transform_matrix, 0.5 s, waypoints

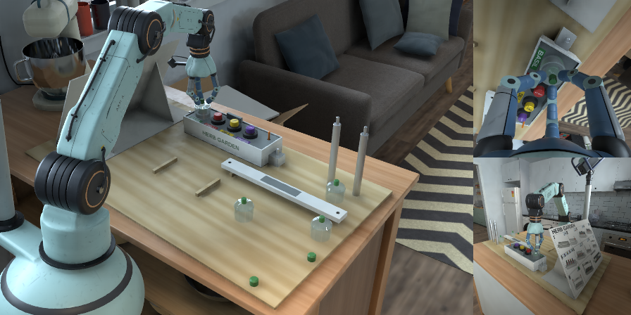R 590 166 126, 2 1 -100, 100 -7 2, 22, tips 0 -19 146, 17 10 146, -17 10 146. Base. Camera -557 -840 889, 67 51 -54, 60 -80 0
matrix: 0.068 0.997 0.022 0.590 0.998 -0.068 0.008 0.166 0.009 0.021 -1.000 0.126; gripper: 0.022; thumb: 0.000 -0.019 0.146; index: 0.017 0.010 0.146; middle: -0.017 0.010 0.146
base: 0.000 0.000 0.000

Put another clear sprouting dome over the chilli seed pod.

matrix: 0.068 0.997 0.022 0.557 0.998 -0.068 0.008 0.122 0.009 0.021 -1.000 0.149; gripper: 0.027; thumb: 0.000 -0.022 0.146; index: 0.018 0.011 0.146; middle: -0.018 0.010 0.146
